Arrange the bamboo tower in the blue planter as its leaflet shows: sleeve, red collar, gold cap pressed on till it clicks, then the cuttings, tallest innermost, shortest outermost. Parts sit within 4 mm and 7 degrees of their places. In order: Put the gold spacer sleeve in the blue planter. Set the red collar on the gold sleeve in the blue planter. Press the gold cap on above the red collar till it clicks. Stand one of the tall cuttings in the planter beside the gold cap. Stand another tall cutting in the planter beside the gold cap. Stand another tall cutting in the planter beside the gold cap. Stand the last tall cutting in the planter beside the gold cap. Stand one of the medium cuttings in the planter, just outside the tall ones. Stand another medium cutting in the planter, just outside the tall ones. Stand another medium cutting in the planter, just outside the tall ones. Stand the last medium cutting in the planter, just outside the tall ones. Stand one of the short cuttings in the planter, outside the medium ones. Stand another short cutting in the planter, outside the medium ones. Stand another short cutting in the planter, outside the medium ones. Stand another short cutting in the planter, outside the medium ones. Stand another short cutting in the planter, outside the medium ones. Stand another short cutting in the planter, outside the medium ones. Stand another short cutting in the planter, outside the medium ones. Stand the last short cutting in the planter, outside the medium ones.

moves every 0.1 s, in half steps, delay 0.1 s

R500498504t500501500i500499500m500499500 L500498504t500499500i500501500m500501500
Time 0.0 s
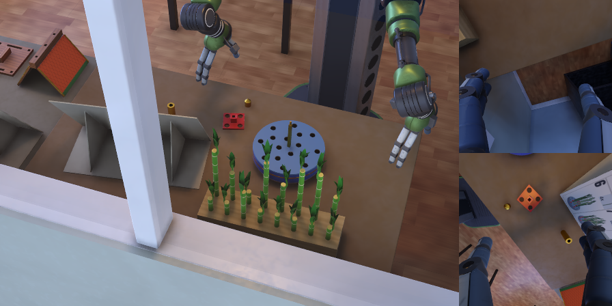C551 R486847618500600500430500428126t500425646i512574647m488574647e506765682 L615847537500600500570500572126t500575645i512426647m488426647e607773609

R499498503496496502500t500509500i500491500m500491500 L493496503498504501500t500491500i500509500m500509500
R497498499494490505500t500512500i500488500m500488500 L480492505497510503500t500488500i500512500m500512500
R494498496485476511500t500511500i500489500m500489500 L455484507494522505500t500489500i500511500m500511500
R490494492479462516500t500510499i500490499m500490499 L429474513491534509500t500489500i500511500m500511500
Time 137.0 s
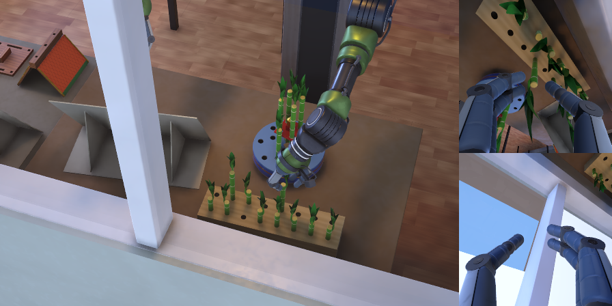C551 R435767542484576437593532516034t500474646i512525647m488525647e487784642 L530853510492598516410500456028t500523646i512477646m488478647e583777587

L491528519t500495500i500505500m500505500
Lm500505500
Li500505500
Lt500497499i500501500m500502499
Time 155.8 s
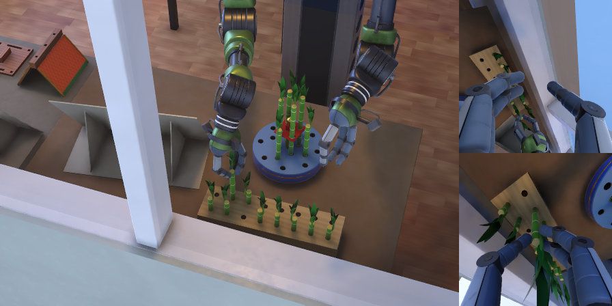C551 R494856526513599488570500571009t500487645i512514647m488511647e502818630 L552807493472584454438447442034t500526645i512476646m488475647e595823596

R498422502
R498428502
R498444502
R500464502
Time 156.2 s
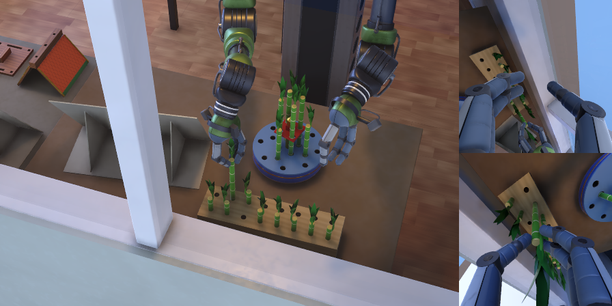C551 R494844525512598488570500571009t500487645i512514647m488511646e502817627 L552807493472584454438447442034t500526645i512476646m488475647e595823596

hold
hold
hold
R501496510
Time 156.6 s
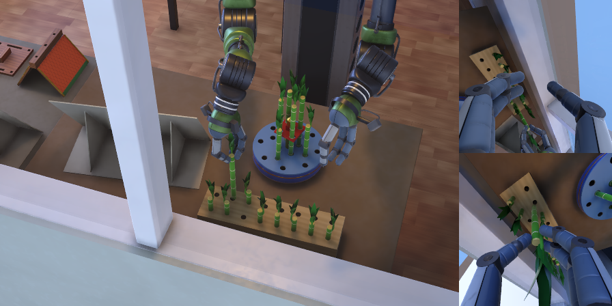C551 R494841525512598488570500571009t500487645i512514647m488511646e502816626 L552807493472584454438447442034t500526645i512476646m488475647e595823596

R503494520
R509492539
R516490559
R528490580502500502500
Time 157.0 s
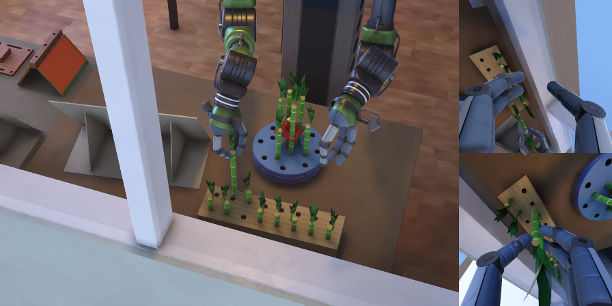C551 R495840529512598488570500571009t500487645i512514647m488511646e502817628 L552807493472584454438447442034t500526645i512476646m488475647e595823596

R537492595504498502500
R544496607506494504500
R545500615506492502500
R545502619506492502500
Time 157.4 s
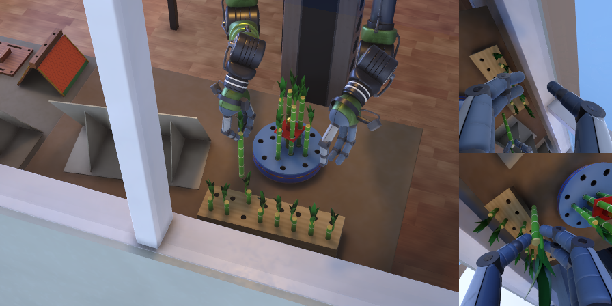C551 R501839545511599490569500573009t500487645i512514647m488511646e504823639 L552807493472584454438447442034t500526645i512476646m488475647e595823596

R543504621504494502500
R545504621504494502500
R549506617502492500500
R558510606502488500500
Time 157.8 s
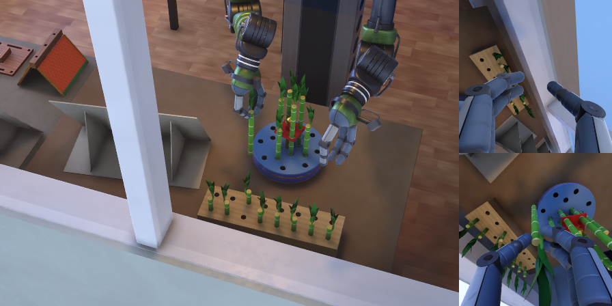C551 R509840565510599492566499575009t500487645i512514647m488511646e506829654 L552807493472584454438447442034t500526645i512476646m488475647e595823596

R567516593502484500500
R565516571502484500500
R558516550502486500500
R542510529502490500500
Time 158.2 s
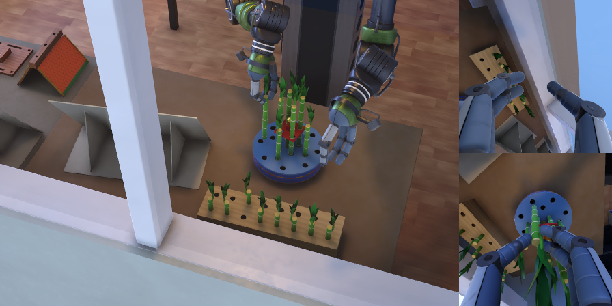C551 R520842580511599493559499581009t500487645i512514647m488511646e506832669 L552807493472584454438447442034t500526645i512476646m488475647e595823595

R529508516
R515502509500496498500
R506500506500498498500
hold
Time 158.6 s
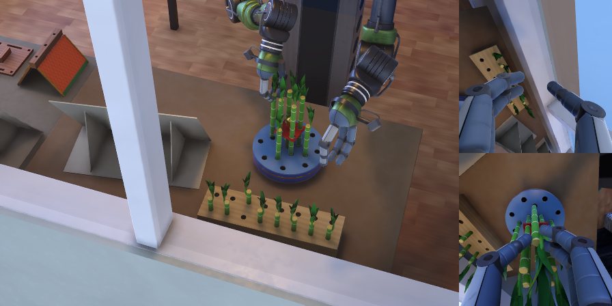C551 R525843583511599494556498583009t500487645i512514647m488511646e506832671 L552807493472584454438447442034t500526645i512476646m488475647e595823595

hold
hold
R500506502
R500512502
R500522502
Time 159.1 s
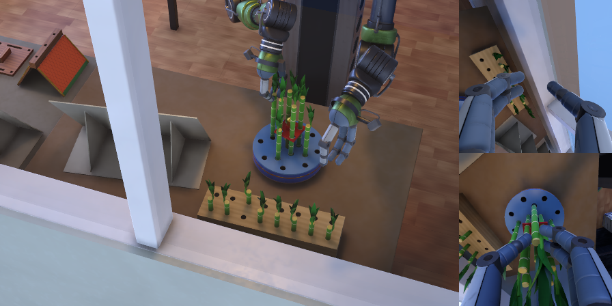C551 R525844583512599494556498583009t500487645i512514647m488511646e506832672 L552807493472584454438447442034t500526645i512476646m488475647e595823595

R500528502
R500540502
R500550504502500500500
R500552504
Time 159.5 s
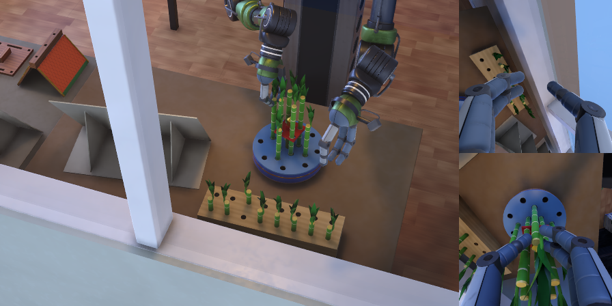C551 R525849583511599495556498583009t500487645i512514647m488511646e505832674 L552807493472584454438447442034t500526645i512476646m488475647e595823595

R498548502
R498534502
R498522502
R500510502
